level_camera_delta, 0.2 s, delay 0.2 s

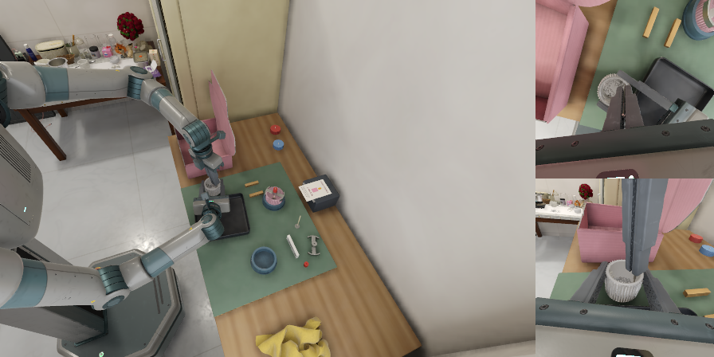R -170 936 666, -13 34 93, 99 -1 14, 65. L -154 900 653, 15 99 -1, 77 -12 -63, 3. Base. Camera 989, 5 80 60, 100 -6 0

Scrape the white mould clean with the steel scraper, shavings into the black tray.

R496508501498499500491 L503459495498508498497 B500500500
